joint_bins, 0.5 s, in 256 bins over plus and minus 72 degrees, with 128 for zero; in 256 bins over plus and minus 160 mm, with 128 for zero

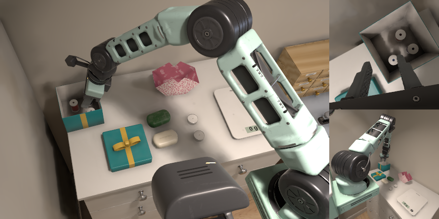R joints -24 55 20 85 -3 24 141, 711 312 152, 10 37 -92, 96 -26 0, 44. Torso joints 918. Camera 99 298 1016, 50 -21 -84, -28 -96 7

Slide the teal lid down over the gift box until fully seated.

151 121 146 167 117 111 103 101 127
